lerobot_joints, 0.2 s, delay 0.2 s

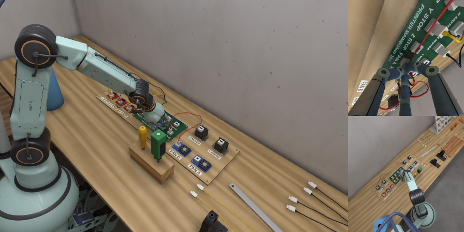R joints 28 5 119 28 25 -52, 434 -195 911, 41 -7 -91, 91 6 40, 1, tips 0 -2 143, 12 4 145, -11 3 145. Torso joints 153. Base. Camera -101 -732 1679, 55 48 -69, 68 -73 4
{"j1.pos": 27.8, "j2.pos": 4.8, "j3.pos": 118.7, "j4.pos": 28.5, "j5.pos": 25.3, "j6.pos": -52.4, "grip.pos": 1, "thumb_x.pos": 0.0, "thumb_y.pos": -1.9, "thumb_z.pos": 143.1, "index_x.pos": 11.7, "index_y.pos": 4.3, "index_z.pos": 144.8, "middle_x.pos": -10.8, "middle_y.pos": 3.0, "middle_z.pos": 145.4, "t1.pos": 152.9, "forward.pos": 0.0, "left.pos": 0.0, "turn_left.pos": 0.0}

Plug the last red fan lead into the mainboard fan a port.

{"j1.pos": 29.1, "j2.pos": 4.1, "j3.pos": 123.1, "j4.pos": 45.7, "j5.pos": 20.4, "j6.pos": -69.7, "grip.pos": 3, "thumb_x.pos": 0.0, "thumb_y.pos": 8.5, "thumb_z.pos": 136.4, "index_x.pos": -8.4, "index_y.pos": -5.5, "index_z.pos": 132.8, "middle_x.pos": 10.4, "middle_y.pos": -5.9, "middle_z.pos": 131.5, "t1.pos": 152.8, "forward.pos": 0.0, "left.pos": -0.1, "turn_left.pos": 0.0}
